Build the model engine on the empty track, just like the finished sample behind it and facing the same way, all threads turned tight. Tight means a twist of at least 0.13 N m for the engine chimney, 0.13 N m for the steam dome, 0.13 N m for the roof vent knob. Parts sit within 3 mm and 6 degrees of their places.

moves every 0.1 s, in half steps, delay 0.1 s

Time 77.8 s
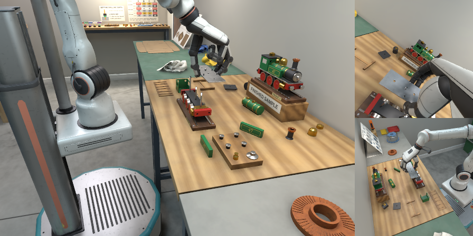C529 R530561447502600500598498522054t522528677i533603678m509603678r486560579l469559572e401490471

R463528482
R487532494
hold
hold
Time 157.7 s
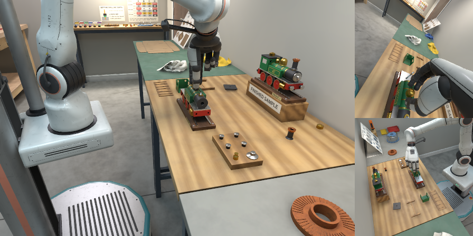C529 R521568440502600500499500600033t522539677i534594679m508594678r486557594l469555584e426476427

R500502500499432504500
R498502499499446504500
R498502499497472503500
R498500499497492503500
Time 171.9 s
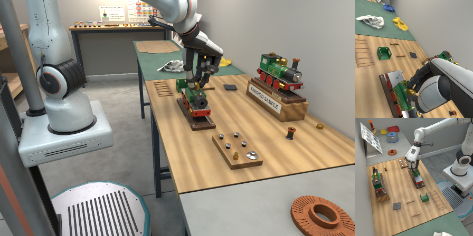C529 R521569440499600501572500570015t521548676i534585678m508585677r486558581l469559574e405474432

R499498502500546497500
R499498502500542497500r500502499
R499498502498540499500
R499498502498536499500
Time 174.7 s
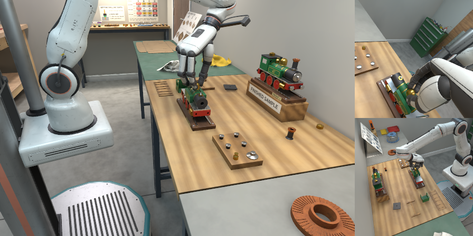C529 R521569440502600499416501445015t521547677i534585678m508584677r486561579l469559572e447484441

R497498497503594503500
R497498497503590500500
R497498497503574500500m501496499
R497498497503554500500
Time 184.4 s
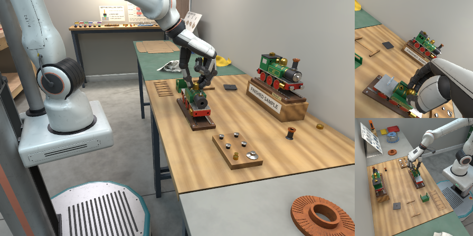C529 R520569440500600500598500519015t522548677i534584678m509585678r486560580l469560572e391475433

R500498500500530500500
R500498500499530502500
R499498502499530502500
R499498502499530502500
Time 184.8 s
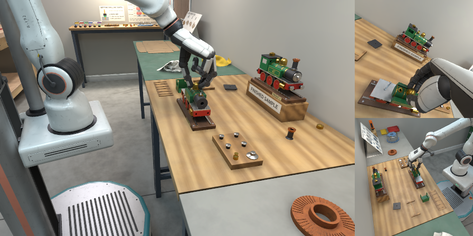C529 R520569440500600501600500493015t522548676i534584678m509585678r486560580l469560572e388475431

R500498500498532499500
R500498500498538499500
R500498500499542502500
R500498500499550502500
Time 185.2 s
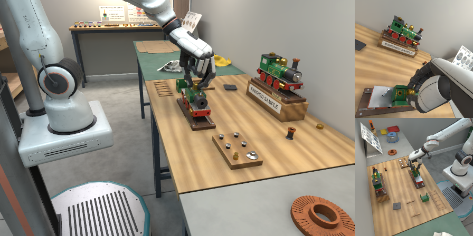C529 R520569440501600501595499469015t522548676i534584678m509585678r486560580l469560572e389475429

R500498500499560502500
R500498500499572502500
R502498501499582502500
R502498501497590503500
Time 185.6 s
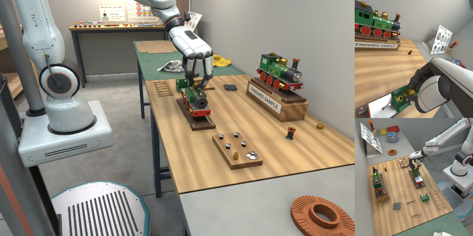C529 R521569440502600501564500423015t522548677i534584678m509585678r486560580l469560572e402474430

R501498498497592503500
R501498498499594504500
R501498498500594503500
R500498500500584503500
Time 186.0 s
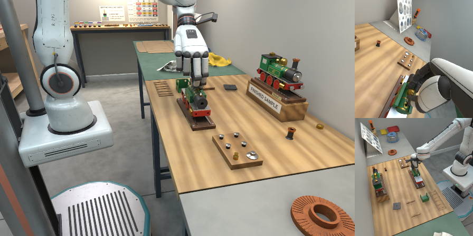C529 R521569440502600501499501400015t521548677i534584678m509585678r486560580l469560572e423475438

R498498499499568504500
R498498499500538503500
R498498499t505520493m499490496r499501499
hold
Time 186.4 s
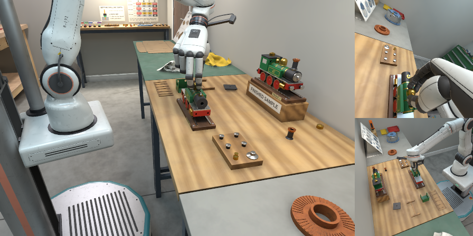C529 R521569440502600500467500406015t519548676i534584678m509586678r486561580l469560572e432478441

hold
Rt503510497i499495498m500495498
Rt499500500i500499500m501500500r501500500
Rt500499500i500501500m500501500
Rt500499500i500502500m500502500
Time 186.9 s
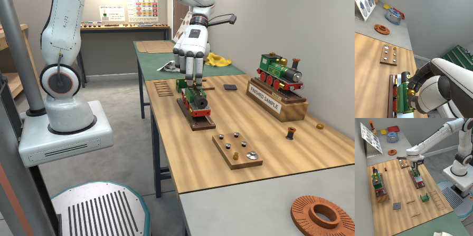C529 R521569440501600500467500405019t519546677i535585678m509587678r486561580l469560572e433478441

Rt500499500i500502500m500502500
Rt500498500i500503500m500503500r499500500
Rt501493500i499508500m500507500r499500504l501497503
Rt502494500i499507500m500505500r499499506l500498504
Rr500495507l501497508
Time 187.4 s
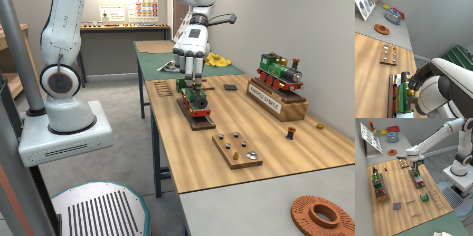C529 R521569440501600500467500406029t520541677i534591678m509592678r486560582l469558574e432478441

Ri500501500r500497507l500499505
R498498499500486500500r500501505
R498498499500460500500r500501505l501500502
R498498499500432500500r500500503l501500502
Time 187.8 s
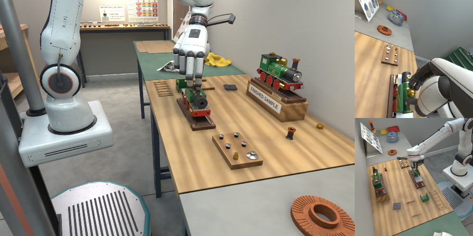C529 R521569440500600500480500402033t521539677i534594678m509594678r486558591l469556581e429477440

R497496500500412500500l501500502
R496496499500404500500r500499501l500500502
R496496499501404498500
R497498500500406497500l500499502
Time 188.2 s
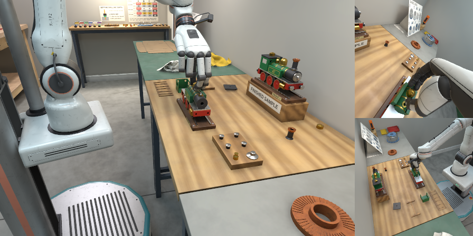C529 R521569440499600500539501408033t521539677i534594678m509594678r486557593l469556583e415474435

R497496500501410496500
R497496500503420497500l501500501
R497496497503430497500
R498498499501440498500
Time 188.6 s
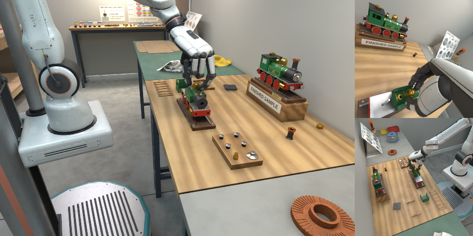C529 R521569440499600500587501450033t521539677i534594678m509594678r486557594l470555585e396474429

R498498499500450497500
R498498499503458497500
R500496497503464497500
R500498497501466498500
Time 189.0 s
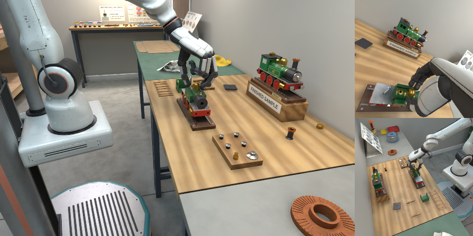C529 R520569440500600500599500485033t521539677i534594678m509594678r486557594l470556585e389475430

R500500497501468498500
R501500498501470498500
R500498500500470500500
R498498499502470501500
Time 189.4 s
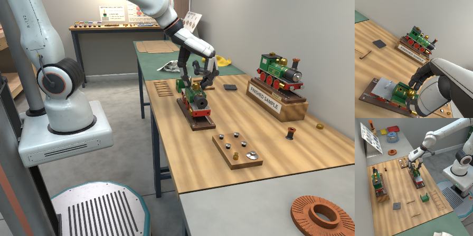C529 R521569440500600499600500509033t521539677i534594678m509594678r486557594l470556585e389475431

R498500499503470500500
R501500498501466498500
R501500498500464500500
R500502500502466501500
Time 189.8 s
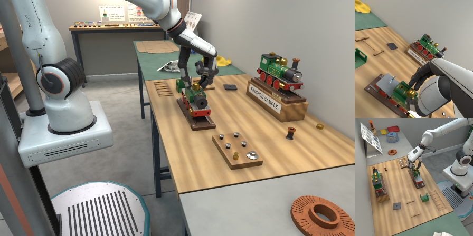C529 R521569440501600499594500534033t521539677i534594678m509594678r486557594l470556585e392475433

R498504499502472501500
R500502497500476500500
R498502499500478500500
R500502500502476501500
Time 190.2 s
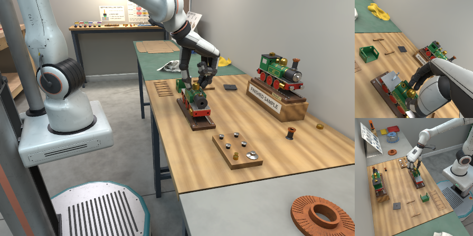C529 R520569440501600499584500554033t521539677i534594678m509594678r486557594l470556585e398474433

R500504500502470501500
R498502499500474500500
R500500497500488500500
hold
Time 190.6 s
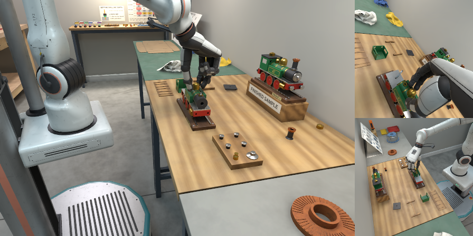C529 R520570440501600499573500568033t521539677i534594678m509594678r486557594l470556585e403474432

R500500500502500501500
hold
hold
R499500502t500505500i500494500m500494500
hold
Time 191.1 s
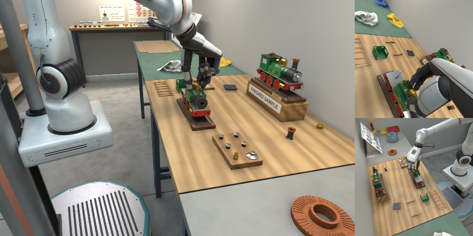C529 R521570440500600500573500568033t521539677i534594678m509594678r486557594l470556585e404474432

Rt500505500i500494500m500494500
Rt500504500i500494500m500494500
Rt500504500i500494500m500494500
Rt500499500i500493500m500499499
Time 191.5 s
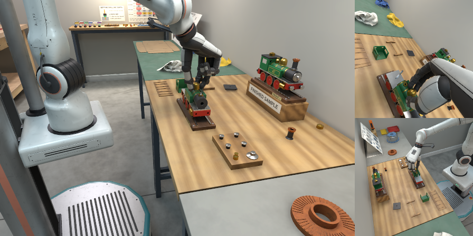C529 R521570440500600500573500568021t521544677i534586678m509587679r486557594l470556585e404474432

Ri500493500
R498502499500502500500t501507499i499497499m499494498
R498502499500510500500t502518496i498493497m499490497r500501497l500500497
R498502499498518499500t503527492i497489495m499486495r500500496l501500496
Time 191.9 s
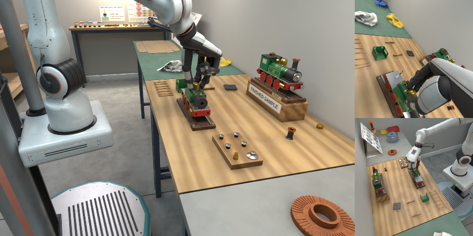C529 R521570440500600500574500567018t521544677i534582679m509585678r486557594l470556585e404474432

R498502499498524499500t503526491i497488495r500500496
R498500499500528500500t503522493i498491496m500488495r500500496l501501496
R500500500500530500500t504520494m500489495r500500496
R500500500498528499500i498491497m499488495r500501496l501501497
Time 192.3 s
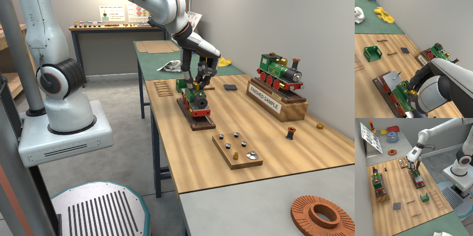C529 R520570440500600500584500554015t520547677i534581678m509585679r486557589l470556580e399474433

R498500499498526499500r500501496l500501497
R498500499500524500500r500501496l500501497
R501500498500522500500t506522493i498490496m500486494r499501496l500501497
R501500498500522500500t507525492i497489496m500485494l500501497
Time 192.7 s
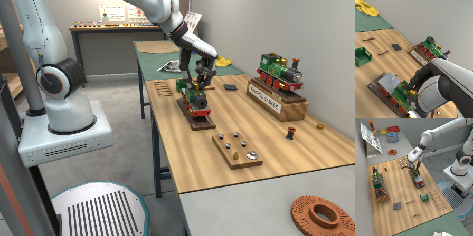C529 R520570440500600500593500536015t518547676i534581678m508585679r486558584l470558576e394475433

R500500500498522499500t508528490i497488495m499484493r499502498
R500500500498520499500m499484493r500502498l500501498
R500500500500520500500
R501500498499520502500r500502499
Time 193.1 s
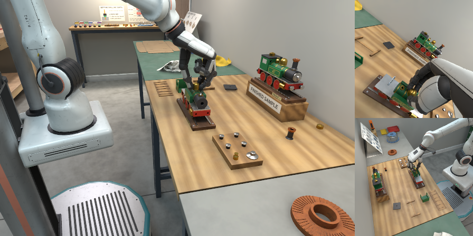C529 R521570440501600500598499521014t518547676i534581678m508585679r486560580l469559573e391475432

R501500498499520502500
R500500497500518500500
R498500499500516500500
R501500498500514500500t510527491i497487496
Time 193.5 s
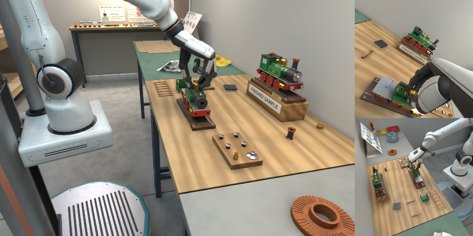C529 R521570440500600500600500507014t518547676i534581678m509585679r486561579l469559572e390475432

hold
hold
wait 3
Rt511528490i496488495
hold
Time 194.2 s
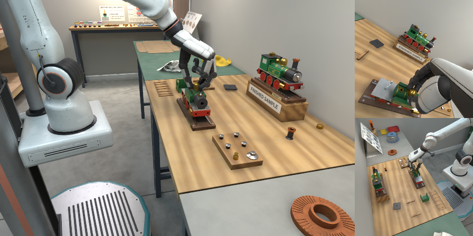C529 R521570440501600500600499502014t518547676i535580678m509585679r486561579l469559572e389475431

hold
Rt507516496i498493498m500491497
Rt500501500i500499500m500499500
Rt500499500i500501500m500501500
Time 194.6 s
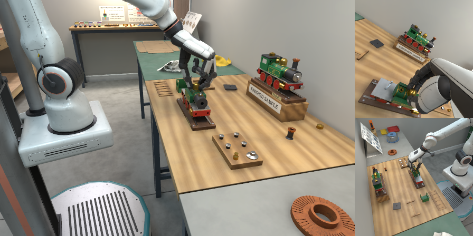C529 R521570440501600500600499502016t518546677i535581678m509585679r486561579l469559572e389475431

Rt500499500i500501500m500501500
Rt501499499i500502499m500502499
Rt501498500i500502500m500503500
Rt502493500i500511500m500508500r500499502l500499502
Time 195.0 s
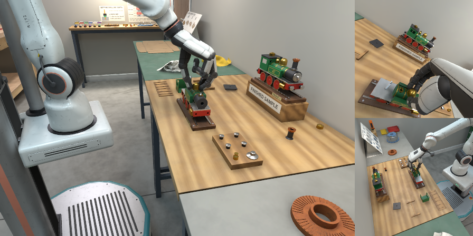C529 R521570440500600500600500501020t518544676i535584678m509587679r486561579l469559572e389475431

Rt502491500i500513499m500508499r500499506l501497508
Rt502495500i499510500r500495507l500498505
Rt502499500i499503500r500498508l501497505
R499490502r499501505l501498504
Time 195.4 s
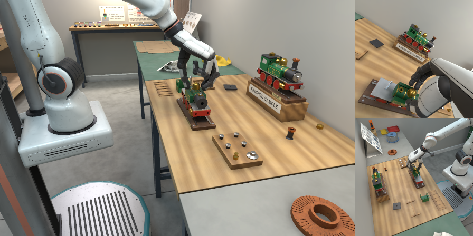C529 R521570440500600500600500501038t520536676i534596678m509596678r486557586l469557578e389475431

R497472500r500501505
R505456497500498500500r500500503l501500503
R522448487500492500500l501500502
R545460475500486500500r500499502l500501502
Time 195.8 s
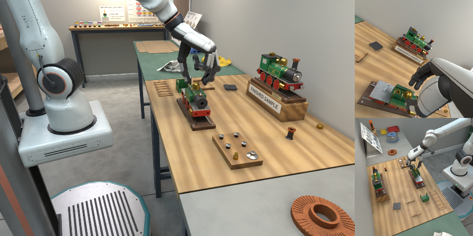C529 R522564440501600500600499503037t521537676i534596678m509596678r486558592l470555583e388476431

R570486460500482500500
R587512452502478501500
R592526449500476500500
R592532449500476497500
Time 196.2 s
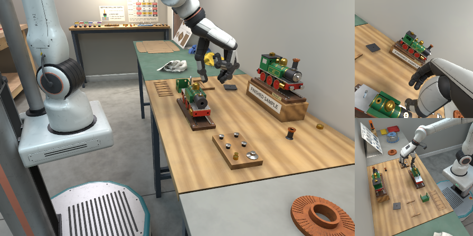C529 R537562431499600500598501518037t521537676i534596678m509596678r486557594l469556584e403474432

R591534451500476497500
R589534449500476497500
R589534449500476497500
R589536449501476498500
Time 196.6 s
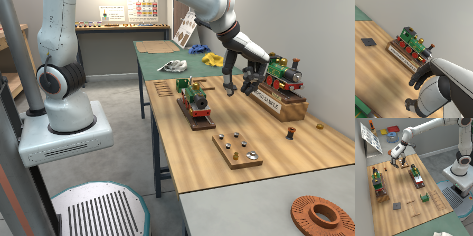C529 R557569421499600499593501536037t521537676i534596678m509596678r486557594l469556584e428477427

R587534452501476498500
R588534451501476496500
R587534452501478496500
R581532456500480497500
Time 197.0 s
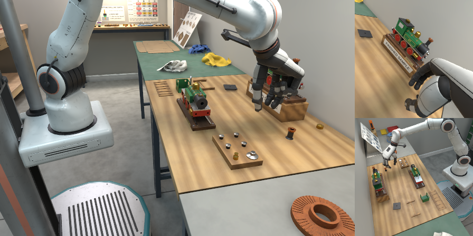C529 R577576410499600500585501553037t521537676i534596678m509596678r486557594l469556584e453488418

R573528459500482497500
R564524464500482497500
R545528475500488497500
R526530485500494497500
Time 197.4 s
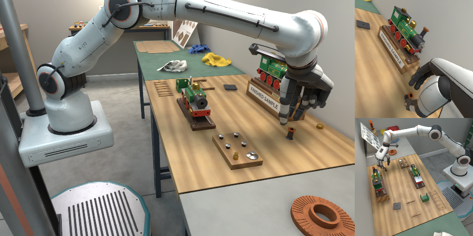C529 R593583401499600500576501565037t521537676i534596678m509596678r486557594l469556584e472507410

R509518495
R501504498
hold
hold
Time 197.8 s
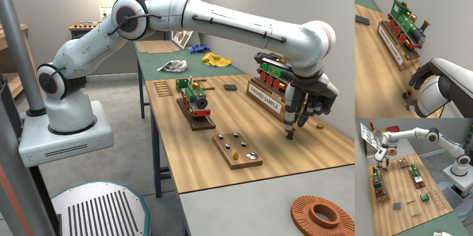C529 R595586400500600500575500566037t521537676i534596678m509596678r486557594l469556584e476513408

hold
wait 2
R496496502
hold
hold
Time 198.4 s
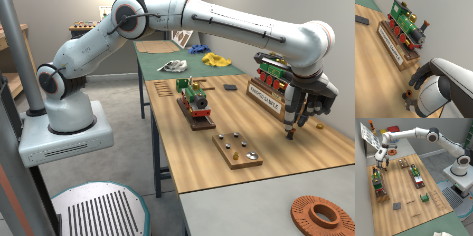C529 R595586400500600500575500566037t521537676i534596678m509596678r486557594l469556584e476513408

hold
R499510502t500501500
R499524502t501507499i499497500m500497500r500500498l501500499
R499528502t500501500i499500500m500499500r499500500l501500500
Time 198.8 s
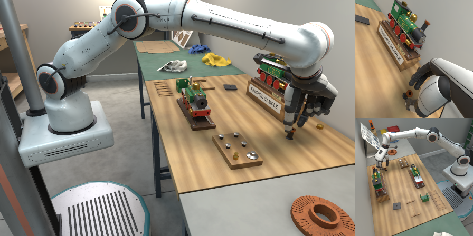C529 R595588400500600500575500566037t521538676i534596678m509596678r486557594l469556584e476513408

R497522500t500507499i499497499m500497499r500500498l501500499
R497518500t499498500i501500500m500500501r500500501l500500501
R497516500t500498501m500500501
R497508500
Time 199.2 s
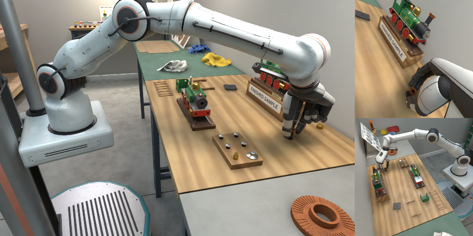C529 R595594400500600500575500566031t521541676i534594678m509594678r486557593l470556584e477514408

R497502500
hold
hold
Rt500504499i500498500m500496499
Rt500506499i500496500m500494499
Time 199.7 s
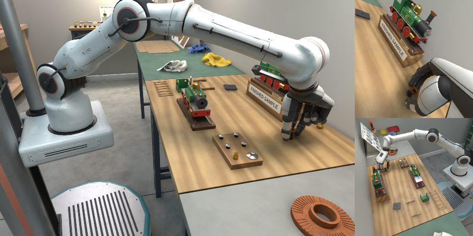C529 R595595400500600500575500566033t521539677i534594678m509594678r486557594l470556585e477514407

Rt500505500i500496500
Rt500503500i500496500m500496500
Rt500503500i500496500m500496500
Rt500504500i500496500m500496500
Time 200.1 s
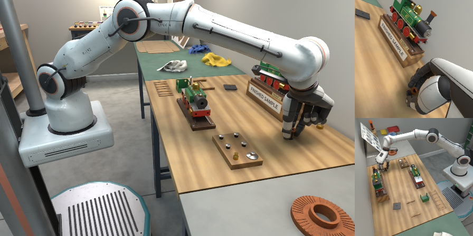C529 R595595400500600500575500566022t522545676i534589678m509587678r486557594l470556585e477514407

Ri499495500m500496500
Rt500504500i499495500m500496500
Rt500504500i500495500m500496500
Rt500504500i500495500m500496500
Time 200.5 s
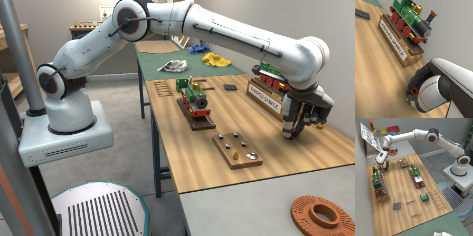C529 R595595400500600500575500566011t522549677i533583678m509582678r486557594l470556585e477514407

Rt499499500i500495500m500501500
Rt499501500i500499500m500499500
Rt500506498i500499499m500498499r500500499l501500499
Rt501509498i499499499m500496499r500500496l501500496
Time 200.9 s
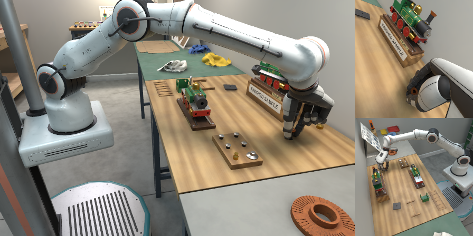C529 R595595400500600500575500566009t521550677i534580678m509581678r486557594l470556584e477514407

R496494502500498500500i499498499
R488478505500496500500i499497499m500496498r500500496l501501496
R475462508500490500500r500500496l501501496
R450454516500480500500t501507498i499496499m499495498r500500496
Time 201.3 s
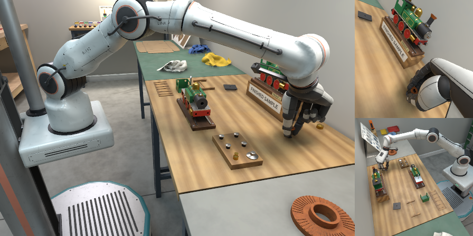C529 R593592401501600500573500568007t522552677i533580678m509581678r486557589l470556580e476513408

R427456525500470500500t500508498r500501496l500501497
R415452530500464500500t500509497i499495498r500501496l500501497
R409452531500462503500m500495498r500501496l500501497
R409452531502462504500r499501496l500501497
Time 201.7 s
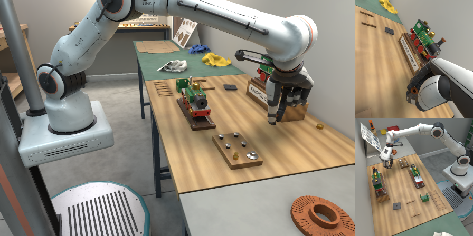C529 R578582406502600499556500583006t522552676i533580678m508580678r486558584l470558575e468503410

R409452531502462504500r499501497
R408452532502460504500r499502498l500501498
R409454531500460503500
R409454531499462504500
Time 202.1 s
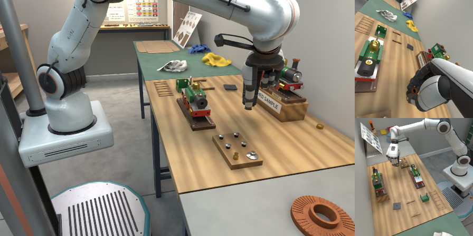C529 R556572413503600499527500596006t522552676i533580678m509580678r486559580l469559572e455490414

R409452531501462506500r500502499
R411454532502462507500
R412458531501462506500
R416470529501464506500
